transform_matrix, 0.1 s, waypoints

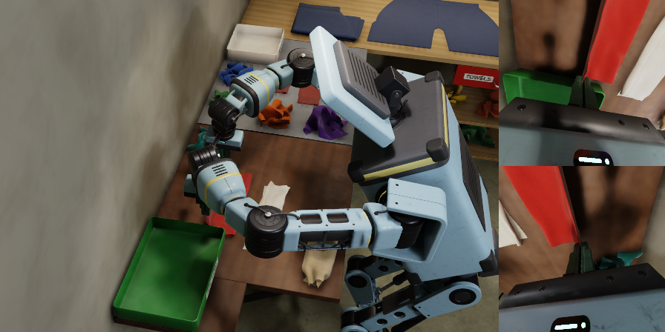R 595 -113 79, 1 -14 -99, 100 0 1, 2. L 597 125 83, 1 -8 -100, -100 0 -1, 2. Base. Camera 260 1348 1387, 13 -74 -67, -98 -20 3
right matrix: -0.002 1.000 0.011 0.595 0.991 0.004 -0.137 -0.113 -0.137 0.010 -0.990 0.079; gripper: 0.002
left matrix: -0.004 -1.000 0.009 0.597 -0.996 0.003 -0.084 0.125 0.084 -0.009 -0.996 0.083; gripper: 0.002
base: 0.000 0.000 0.000

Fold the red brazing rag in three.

right matrix: 0.004 0.998 0.058 0.587 0.990 0.004 -0.139 -0.113 -0.139 0.058 -0.988 0.075; gripper: 0.000
left matrix: -0.002 -1.000 0.011 0.587 -0.996 0.001 -0.086 0.123 0.086 -0.012 -0.996 0.078; gripper: 0.000
